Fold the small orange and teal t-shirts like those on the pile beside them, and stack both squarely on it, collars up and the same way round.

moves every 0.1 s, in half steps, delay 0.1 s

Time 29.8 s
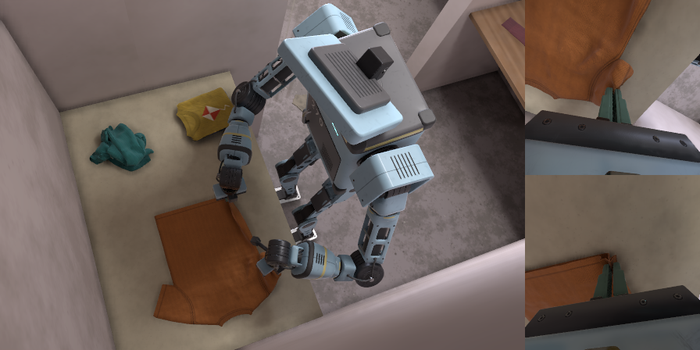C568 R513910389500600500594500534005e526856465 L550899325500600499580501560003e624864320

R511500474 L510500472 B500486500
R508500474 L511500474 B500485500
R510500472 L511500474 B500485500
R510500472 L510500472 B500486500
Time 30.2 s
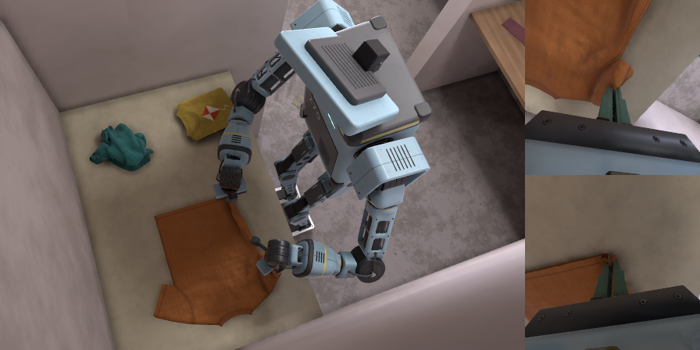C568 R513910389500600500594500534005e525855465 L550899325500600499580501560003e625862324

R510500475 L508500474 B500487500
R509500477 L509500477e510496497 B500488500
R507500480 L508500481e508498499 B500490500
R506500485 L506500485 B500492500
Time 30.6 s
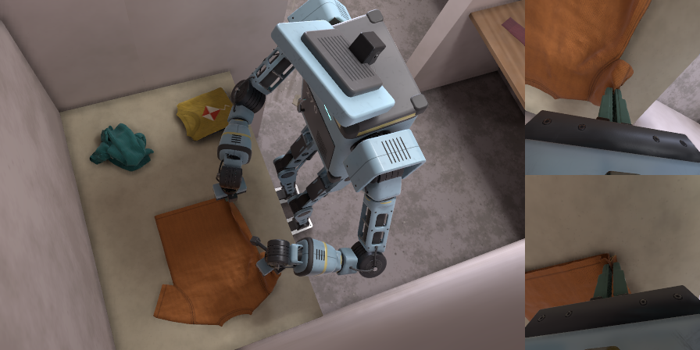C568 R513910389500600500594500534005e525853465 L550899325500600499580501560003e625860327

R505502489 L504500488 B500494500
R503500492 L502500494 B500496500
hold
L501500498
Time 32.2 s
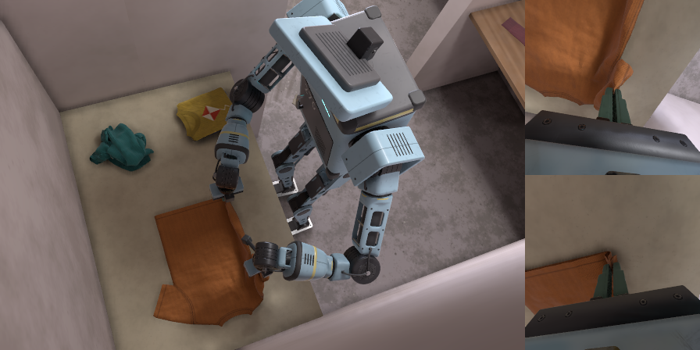C568 R510907388500600500594500534005e524851463 L537891320500600500591500541003e614849318

R485494494 L453492484500522500500
R486498495 L453498484500522500500
R487500494 L454504482499520502500
R487502494 L455508483499520502500
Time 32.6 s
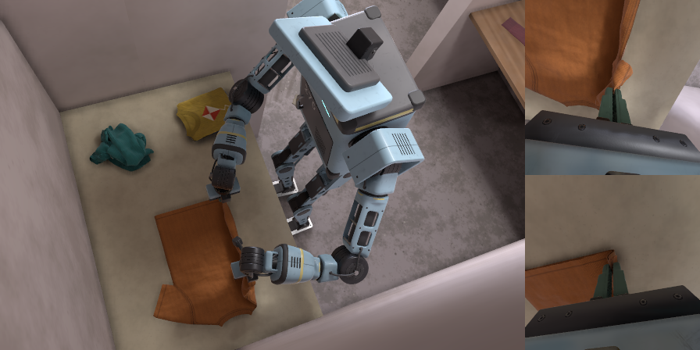C568 R506907386500600500594500534005e523849462 L527891317500600500597500526003e603847319

R486502495 L455514483500520500500
R486502495 L457518485500520500500
R488506496 L460524487499522502500
R491508496 L466528486499522502500
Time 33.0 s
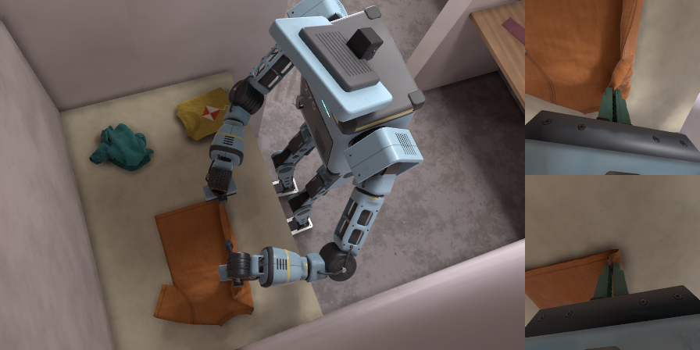C568 R504907385500600500594500534005e523847460 L518895313500600500600500510003e594846321

R491510496 L469534488500520500500
R492510497 L472534490500518500500
L482522495499512502500
R497502500
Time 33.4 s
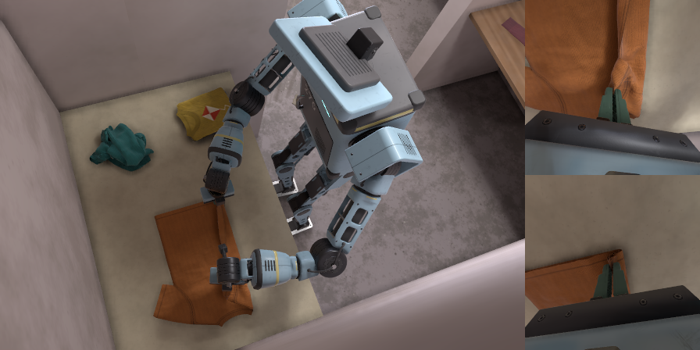C568 R502909385500600500594500534005e524847458 L512901311500600500600500497003e588846323

hold
hold
hold
hold
R500506500 L498520499500508500500
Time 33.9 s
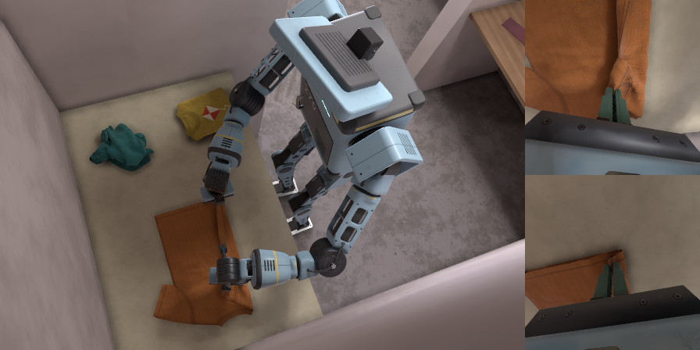C568 R502909385500600500594500534005e524847458 L512901311500600500600500497003e589846323

R500512500 L497540498500514500500
R500514497498498499500 L497544498501516498500
R497510498 L495536497500518500500
R497508498 L492526497500518500500
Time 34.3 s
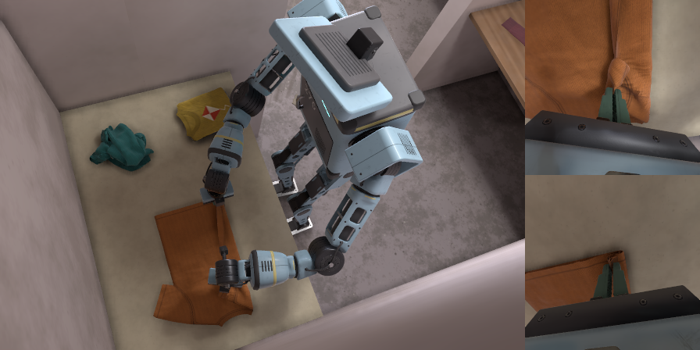C568 R502912385500600500594500534005e524847458 L511908311500600500599500487003e587847325

R497506498500500500506 L494520498500516500510
R495504497499500502500 L491510499500510500508
R492502497497500505515 L493506500500502500516
R491502496497500505500 L489502502
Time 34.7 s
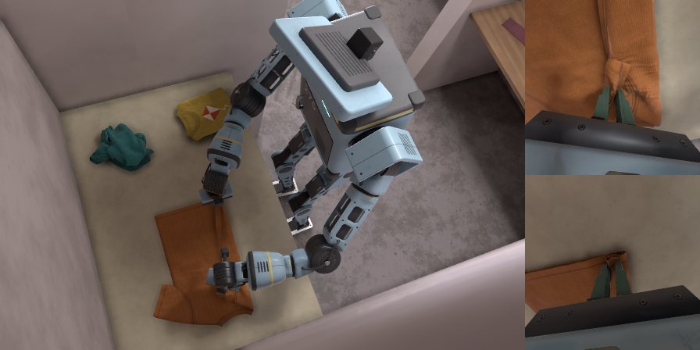C568 R501913384500600499594500535011e525846457 L510912310500600500598500478012e585847326

R488502496497500505511 L488502504500500500517
R486500495497500505500 L488500504
R486500495497500505500 L489500502
R491500496 L490500503
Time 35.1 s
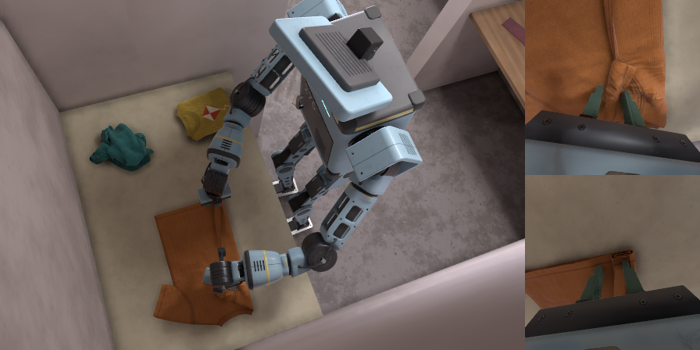C568 R498913383496600496594505535034e524846458 L507912311500600500598500478034e581847328

hold
L500500500
hold
hold
R491500496498500503500 L488502499499500502500
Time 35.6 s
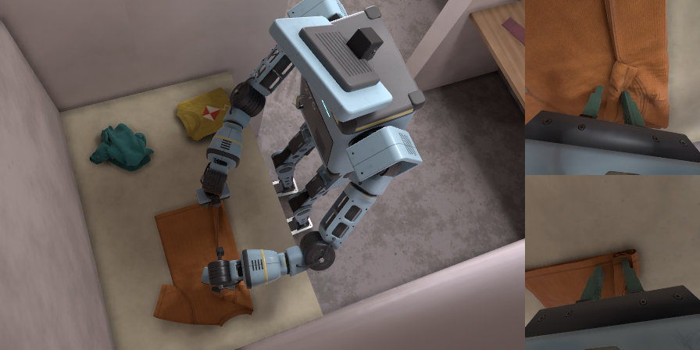C568 R497913383495600496594506535034e524846457 L506912311500600500598500478034e581847328

R479500492494502505500 L478502499498500506500
R475500490494502505500 L473502500498500506500
R476500493494500505500 L476502500498500506500
R478498489494500505500 L474502502498500506500
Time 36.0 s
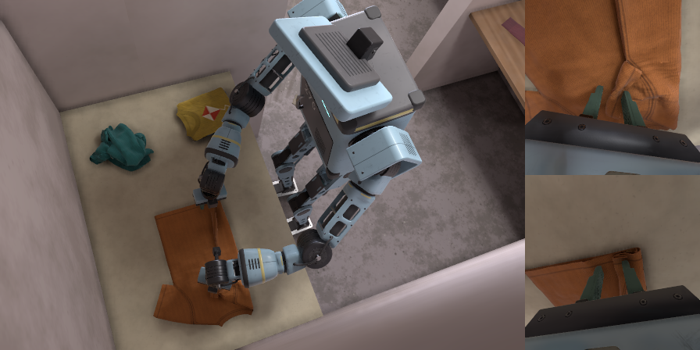C568 R493913381491599491593512534034e524845457 L501913311496600499597503478034e577846330

R479500492495500507500 L478502499498500506500
R482500490494500505500 L478500499498500506500
R483502493494500505500 L481500499498500506500
R483500496493500507500 L481500499498500506500
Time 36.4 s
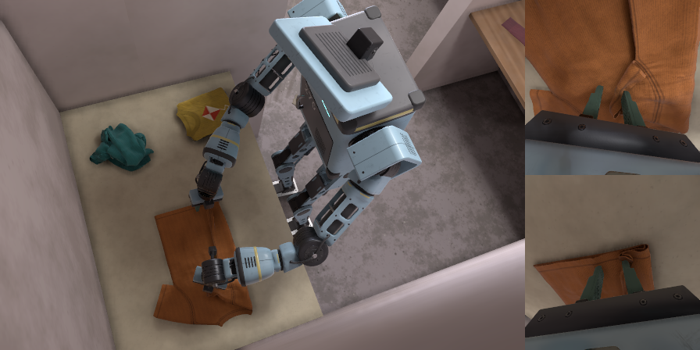C568 R488913379487598487593517533034e523845457 L496913311492600498597507478034e575846331

R486498495493500507500 L484500498498498506500
R489492495495502507500 L484492501499492509500
R489482495495500507500 L484484501499486512500
R491470496494500505500 L487474498501482513500
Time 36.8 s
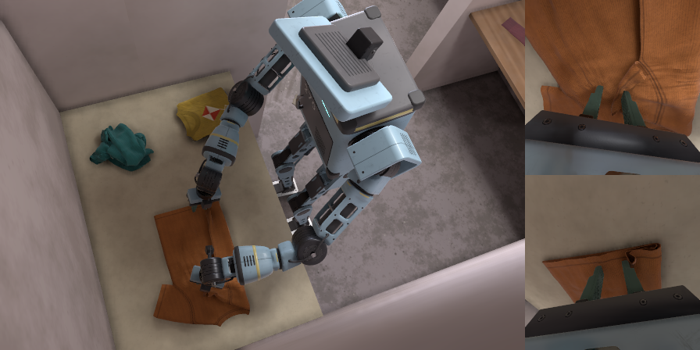C568 R486912378482597483592522532034e523845458 L493912311487599497598512482034e574846332

R492462497495500504500 L487464498501482513500
R493454495495500504500 L487452498499482512500
R492452497497500505500 L490454500499484512500
R496470499498500503500 L496472499500490507500
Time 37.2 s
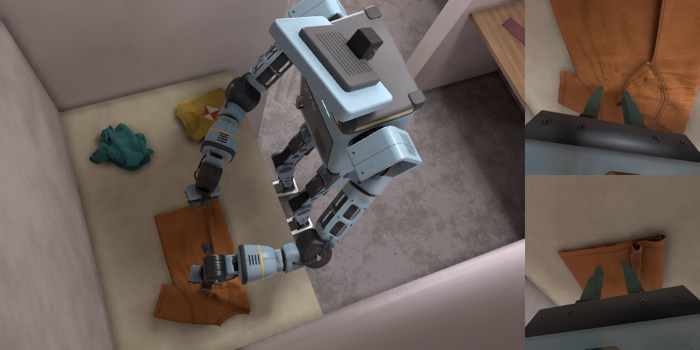C568 R484903377479596479591527531034e520845461 L490903311478597494598522495033e578846329

hold
R500500500
hold
hold
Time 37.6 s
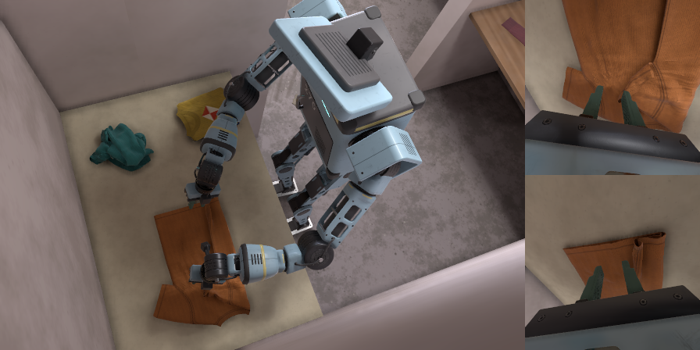C568 R484900377478595479591528531034e519845462 L490901311476597493597524498033e579846328

hold
R522506479496500499493 L537504482503496495494
R546510459494498498486 L574508464504492491487
R553510452494498498500 L587512453504490488500
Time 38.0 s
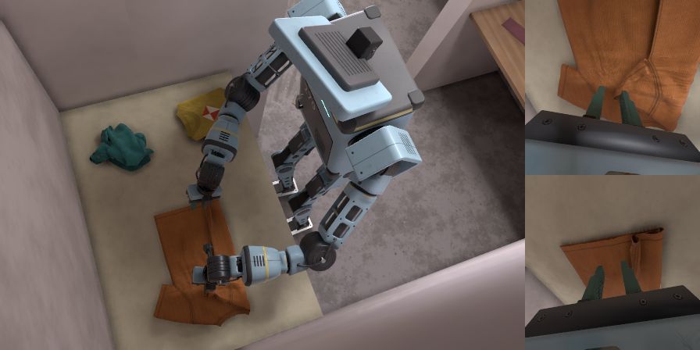C568 R488901373479595476591528530020e521845460 L498902307480598494598520501020e585847325

R549510454494500498493 L581512457506490487493
R545514461492500497500e522498476 L571512465506492487500
R537512468493498495500e510492482 L560512471504492488500
R521506481e500488490 L537508482
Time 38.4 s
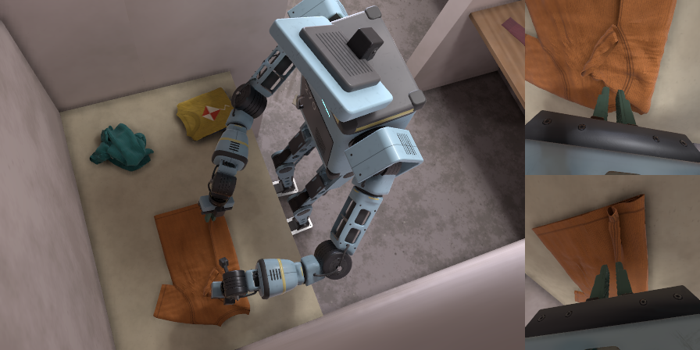C568 R497903365480594472591528530013e525845455 L512904300488599497599512508013e593846321

R507502493498500499500e490488498
Re486486502
R502504497498500499495 L508502496502498497495
R515510486497498498500 L528510488503494492500
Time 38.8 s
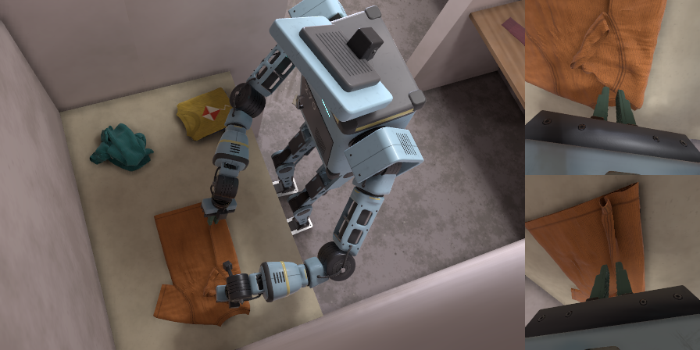C568 R499904363481594471591528530013e524843454 L515905298490599497599510509011e595846320

R521510483496498499500e503496492 L532510486503494492500
R512504489e490486498 L517504493502496494500
R501500498498500499500e484480498
Re484478498 L497502500500500500500
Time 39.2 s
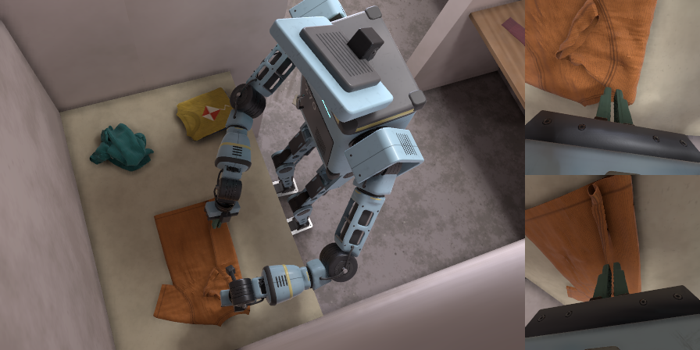C568 R502906360482593468591528530006e524841453 L520907296495600499599505513007e597846320

R497498500e484476498 L498500499
R503502500498500499494e490484498 L506504499501498498493
R506508495497500498500e498496499 L512510496503494492500
R507514493496500499500 L514514498504494491500
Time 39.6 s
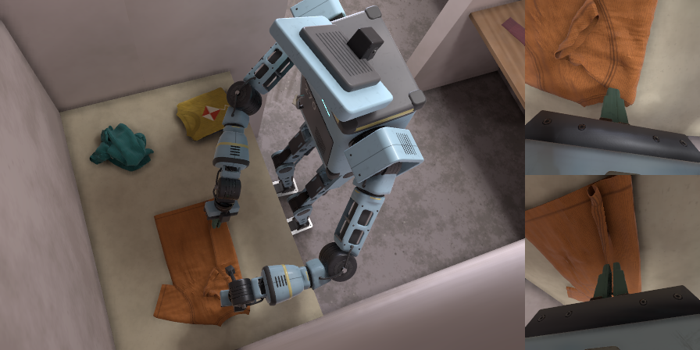C568 R502906360483593467592527529000e521837453 L521908296498600499599502515000e596846320

R507522497 L508520499
R503522500 L503520500
R503524500 L502522501
R502522501e505500493 L502522501
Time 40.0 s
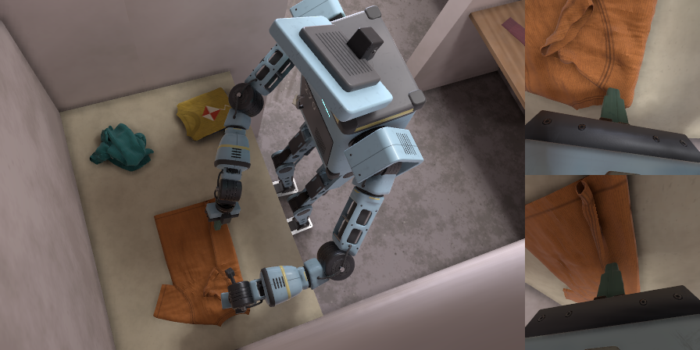C568 R504911360483593466592527529000e523839452 L522912295500600501599500516000e595847321

R500516500e499494494 L500518500
R500510500e500496497 L503510500
R504504501 L506504502
R508500503 L512500504
